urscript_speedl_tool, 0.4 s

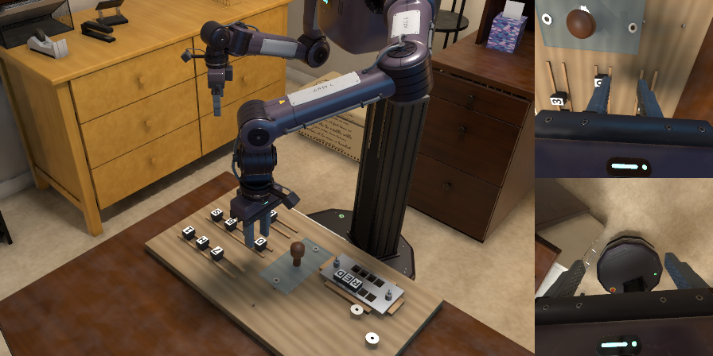R -140 764 1404, 0 100 0, -1 0 100, 110. L -17 785 842, 0 100 0, -69 0 -73, 36. Base. Camera 1656, 0 60 80, 100 -1 0

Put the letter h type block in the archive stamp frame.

speedl(in_tool([0.000, 0.000, 0.000, 0.00, 0.00, 0.00]), a=5) # right
rq_move(0) # right
speedl(in_tool([-0.223, 0.091, 0.048, 0.00, 0.01, 0.00]), a=5) # left
rq_move(159) # left
set_base([0.000, 0.000, 0.000])
